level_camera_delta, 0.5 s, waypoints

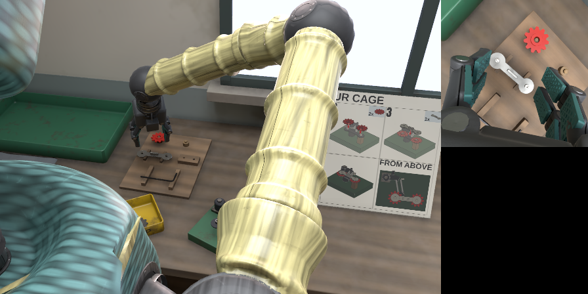R -202 798 1064, -10 93 36, 96 0 27, 70. Camera 897, -1 62 78, 100 1 0

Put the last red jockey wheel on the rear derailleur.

R504502592501504500500
